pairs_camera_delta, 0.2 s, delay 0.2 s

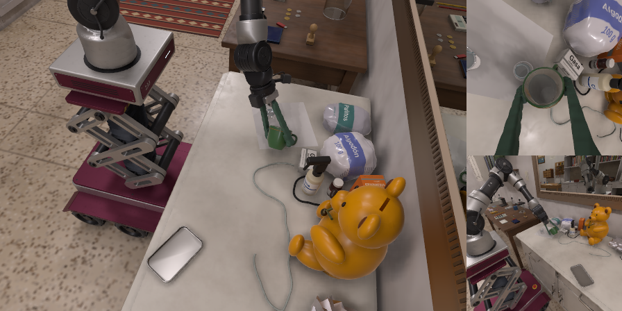R 138 -53 904, 34 75 56, 60 29 -75, 73. Camera 741, 4 -59 -80

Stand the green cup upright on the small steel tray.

position x=-8 y=-14 z=-11 rotation rx=+0.0 ry=+1.6 rz=+2.5 grip=-17
